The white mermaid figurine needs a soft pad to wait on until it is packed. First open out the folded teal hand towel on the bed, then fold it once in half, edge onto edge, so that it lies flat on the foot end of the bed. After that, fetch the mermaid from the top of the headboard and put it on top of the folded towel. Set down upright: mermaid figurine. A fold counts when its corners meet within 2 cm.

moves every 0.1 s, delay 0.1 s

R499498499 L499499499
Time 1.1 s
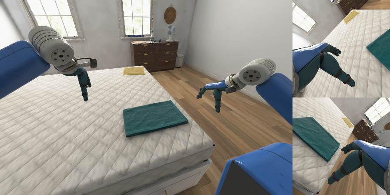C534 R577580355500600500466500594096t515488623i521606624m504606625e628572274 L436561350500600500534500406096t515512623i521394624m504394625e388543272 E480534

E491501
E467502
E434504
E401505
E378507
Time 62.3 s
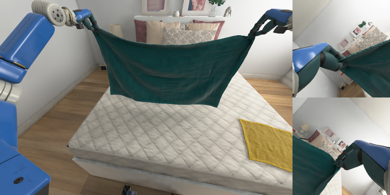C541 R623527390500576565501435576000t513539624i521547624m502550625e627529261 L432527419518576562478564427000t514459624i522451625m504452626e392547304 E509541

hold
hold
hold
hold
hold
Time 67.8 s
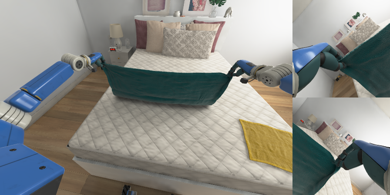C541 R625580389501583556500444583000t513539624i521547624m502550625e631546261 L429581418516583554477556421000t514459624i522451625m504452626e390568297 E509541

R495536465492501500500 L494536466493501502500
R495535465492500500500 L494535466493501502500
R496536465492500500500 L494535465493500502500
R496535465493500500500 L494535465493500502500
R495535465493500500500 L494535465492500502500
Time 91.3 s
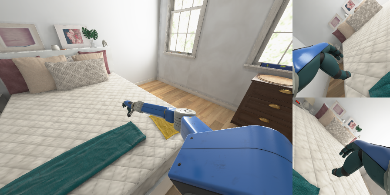C530 R459638431470588536443453568056t515511624i521583625m504582625e547586343 L301638303470588536557547432057t515489624i522417625m504417625e379584207 E460530

R500477498e498478501 L502476499e500478501
R500479499e497479500 L501478499e500479502
R500478499e497479500 L501478499e500479503
R501478499e497479500 L502478499e501479503
R501475499e498477500 L502476499e500478502
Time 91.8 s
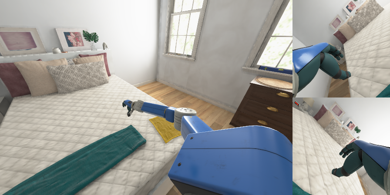C530 R459637431470588536443453568056t515511624i521583625m504582625e547585343 L301637303470588536557547433057t515489624i522417625m504417625e379584206 E460530

R501476499e498478501 L502476499e500478502
R500479498e497480500 L502478499e500479503
R500478498e498479500 L502477499e500478503
R501476499e498478500 L502477499e500478503
R501475499e498477501 L501476499e500478503
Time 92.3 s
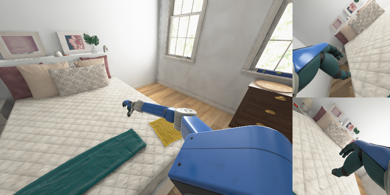C530 R459637431470588536443453568056t515511624i521583625m504582625e547586343 L301637303470588536557547433057t515489624i522417625m504417625e379584206 E460530

R501479499e497479501 L502478499e500480504
R500480499e496480500 L502479500e501480504
R500484499e495483499 L502484499e501481506
R501490499e496489499 L501490499e501487505
Re497496500
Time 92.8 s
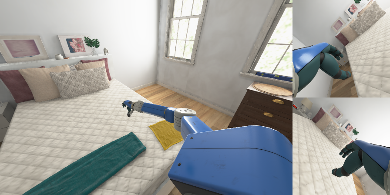C530 R459638431470588536443453568056t515511624i521583625m504582625e546586343 L301638303470588536557547433057t515489624i522417625m504417625e379584207 E460530

hold
hold
hold
hold
R499488491500499499500t500490500i500509500m500510500 L508499489499498499500t500502500i500499500m500498500
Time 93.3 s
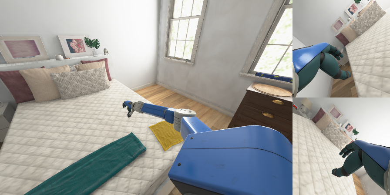C530 R459639431470588536443453568056t515511624i521583625m504582625e546586343 L301639303470588536557547433057t515489624i522417625m504417625e379584207 E460530

R497478484499498499500t500485500i500514500m500514500 L515500478499497498500
R496467476499496498500 L519499466499495498500
R496460471498495498500 L523498459498493497500
R495456468498495497500 L525498454498492497500
R494455467498494497500e514469505 L527499454498493497500
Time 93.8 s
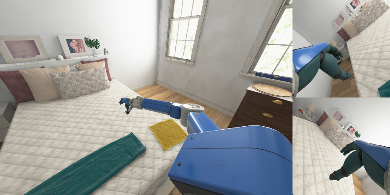C530 R457625421470590532438456565084t515497624i521596625m504596625e554580344 L310640288470590531565543437060t515491624i522416625m504416625e382592190 E460530

R494455468498494497500e512467504 L527500454498493497500
R494455468497494497500 L528501453498492496500
R494455467497494497500 L528501454498492496500
R494454467497494497500 L528501453497493496500e513490459
R494455468498495497500 L527501454497493496500e513486461
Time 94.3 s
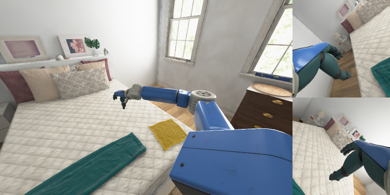C530 R453601404473593526429462560085t515496624i521596625m504596625e561564345 L324640263472593523575537445060t515491624i522416625m504416625e390595164 E460530

R494455468498495497500 L527501454498492496500
R494454468497494497500 L528501453498492496500
R494454468497494498500 L527501453497492496500
R494454468498494498500 L527501453497493496500
R495455468498494497500 L527501453497493496500e521479469
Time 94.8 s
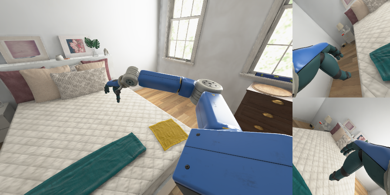C530 R450577386475595519422468553085t515496624i521596625m504596625e562552346 L339641238475596516585529455060t515491624i522416625m504416625e400587143 E460530

R494455467497494497500 L527501453497492496500e522478471
R494454467497495497500 L527501453498492496500e527480470
R494455468498495497500 L527501453498492496500e530483472
R495455469498494497500 L527501454497492497500e532485474
R495461472498495498500 L524501459497493497500e530488479
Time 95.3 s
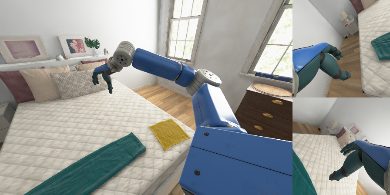C530 R446554369479597513415475546085t515496624i521596625m504596625e557542346 L353642213480598509592521467060t515491624i522416625m504416625e414577127 E460530

R496467477498496498500 L520500466498494497500e526490484
R498475483498497499500 L515500475499496498500e520491488
R498482488499498499500 L510500482499497499500
R500491494 L506499490
R501496498
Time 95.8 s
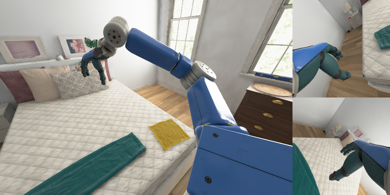C530 R444540359481598510411479541085t515496624i521596625m504596625e550536347 L361643198483598505595517475060t515491624i522416625m504416625e427571118 E460530

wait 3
L501499500
R502500500
L500499500
R502499500
hold
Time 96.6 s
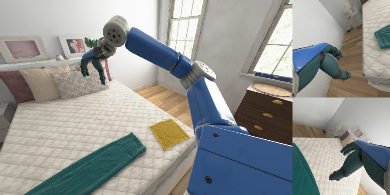C530 R444540359481598509411479542085t515496624i521596625m504596625e550535346 L361643198483599504595517475060t515491624i522416625m504416625e428571118 E460530

hold
B500496500
B498487500
B496475500
B495462500
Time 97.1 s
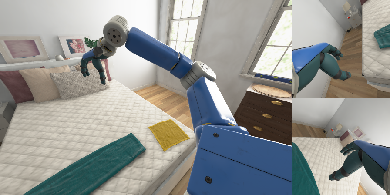C530 R445540359482598510411479541085t515496624i521596625m504596625e551535347 L362644199484599505595517475060t515491624i522416625m504416625e429571119 E460530

B494451500
B492443501
L506495504 B491439501
B491438500
B491440500
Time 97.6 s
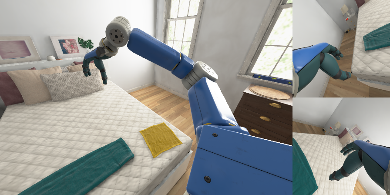C530 R446541360481598509412479542085t515496624i521596625m504596625e549536345 L362642198483598504595517474060t515491624i522416625m504416625e425571116 E460530

B492444500
B493452500
B495461500
B496473500
B498486500
